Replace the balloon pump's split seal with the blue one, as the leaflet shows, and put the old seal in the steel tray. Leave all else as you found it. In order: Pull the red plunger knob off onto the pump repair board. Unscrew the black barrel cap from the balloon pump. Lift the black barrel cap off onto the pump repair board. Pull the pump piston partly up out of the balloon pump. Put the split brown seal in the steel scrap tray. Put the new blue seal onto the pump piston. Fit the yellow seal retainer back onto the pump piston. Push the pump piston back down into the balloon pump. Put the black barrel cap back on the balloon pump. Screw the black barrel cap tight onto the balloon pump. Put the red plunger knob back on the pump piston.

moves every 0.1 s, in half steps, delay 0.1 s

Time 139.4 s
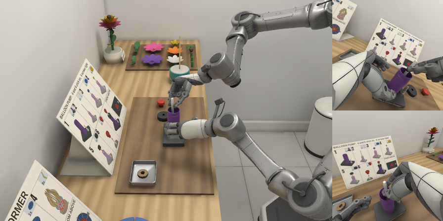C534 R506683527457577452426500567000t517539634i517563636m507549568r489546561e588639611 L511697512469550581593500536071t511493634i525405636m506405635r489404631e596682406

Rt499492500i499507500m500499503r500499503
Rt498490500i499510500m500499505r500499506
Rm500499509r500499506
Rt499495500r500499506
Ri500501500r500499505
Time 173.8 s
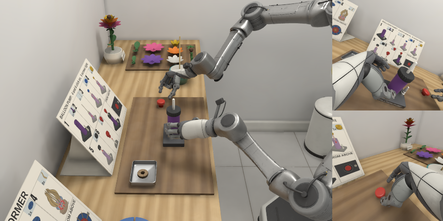C534 R498708584454582466441501581031t513518634i516584636m507547580r489543572e602636630 L511696511469550581593500536069t512492634i525407636m507406636r489405632e597681405

R487526487t500501500i500499500m500499500r500500499
R489524488t500505499i500494499m500500499
R490520489t500499500i500499500m500500501r500500501
Rt501503500i500496500
R501500498t501503501i500497501
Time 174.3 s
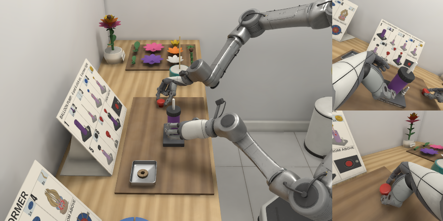C534 R494715581454582466441501581024t514522634i516578635m507547579r489543571e600642625 L511696510469550581593500536069t512492634i525407636m507406636r489405632e597681405

hold
Rt501504500i500495500
Rt501505500i500496500
Rt501507498i501492498
Rt502520495i503480494m500500497r500500497
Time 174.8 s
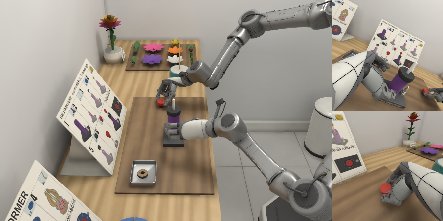C534 R494716580454582466441501581019t514526634i516575636m507547580r489543571e600643624 L511696510469550581593500536069t512492634i525407636m507406636r489405632e597681405

Rt503532489i505468488
Rt504535487i505466486m500500496r500500497
R501494498t504535487m500500497r500500497
R501476498t504534487m500500497r500500497e493484500
R501452498t504534487m500500497r500500497e493468507
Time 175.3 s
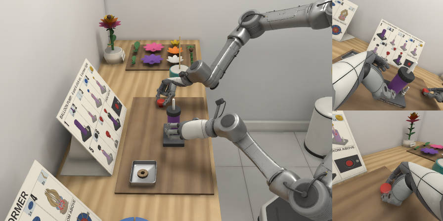C534 R493715580454582466441501581017t515527634i517573635m507547576r489544567e600643624 L511696510469550581593500536069t512492634i525407636m507406636r489405632e597681405

R503430495t504534487m500500497r500501497e493456512
R506412487t504534487m500500497r500501497e491448514
R506398483t504534487m500500497r500501497e491438514
R507388478t504534487m500500497r500501497e489432510
R506384475t504534487m500500497e490432505
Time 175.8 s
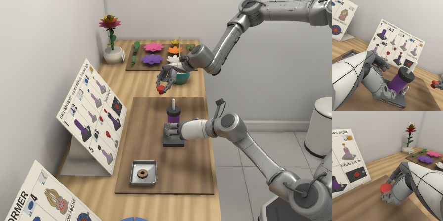C534 R494693578453582466441500581016t515527634i517573635m507547571r489545562e599630628 L511696510469550581593500536069t512492634i525407636m507406636r489405632e597681405

R508388469t504534487m500501498r500501499e490436501
R513398454501496498500t504534487m500501498r500501499e483446489
R517414435501494498500t504534487m500501499e478456482
R521440418500492500500t504534487m500501499e470474469
R523468408500490500500t504534487e467490463 Le496502502
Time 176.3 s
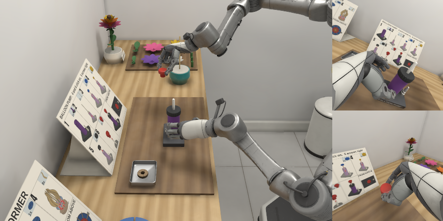C534 R497667565454582465439500579017t515527634i517573635m507548568r489546560e596614628 L511696510469550581593500536069t512492634i525407636m507406636r489405632e597681405

R523482403500490500500t504534487e462500455
R526496403501490498500t504534487e465508454
R525496400500490500500t504534487e462504448
R526500403500488500500t504534487e465510447
R524498413500490500500t504534487e468506449
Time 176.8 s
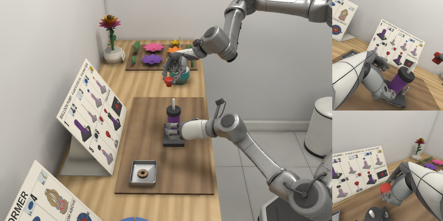C534 R503664539458582461432500574017t515527634i517573635m507549568r489546560e587613617 L511696510469550581593500536069t512492634i525407636m507406636r489405632e597681405

R520500427500492500500t504534487
R513510454500494500500t504534487
R507516478t504534487
R505512496t504534487
R504504500t504534487
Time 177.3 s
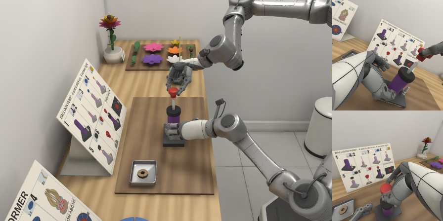C534 R506667525460582459428500570017t515527634i517573635m507549568r489546560e581616608 L511696510469550581593500536069t512492634i525407636m507406636r489405632e597681405

Rt504534487
Rt504534487
Rt504534487
R504504500t504534487
R507510500t504534487
R506516499t504534487
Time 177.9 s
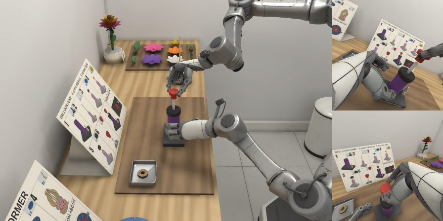C534 R507668525460582459428500570017t515527634i517573635m507549568r489546560e581617608 L511696510469550581593500536069t512492634i525407636m507406636r489405632e597681405

R503518499t504534487
R502518501t504534487
R502524501t504534487
R501530503t504534487e499512494
R501536503t503535487
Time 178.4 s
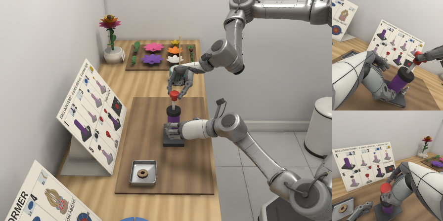C534 R507670525459581459428499570018t515527634i518572635m507549568r489546560e581619608 L512696510469550581593500536069t512492634i525407636m507406636r489405632e597681405

R501540503t504535487
R502544501t504536487
R500544500t504536487
Rt504537487
R499534502t504537487
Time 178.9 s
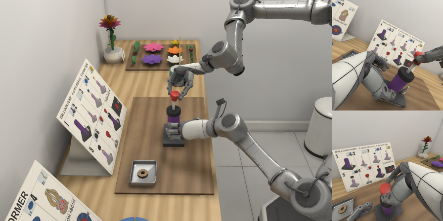C534 R507673525459582459428499570019t514525634i518571634m507549568r489546560e581620608 L512696510469550581593500536069t512492634i525407636m507406636r489405632e597681405

R503498499t504536487
R507490500t504536487
R506480499t504536487
R503474499t504536488
R502478501t504536488e497480498
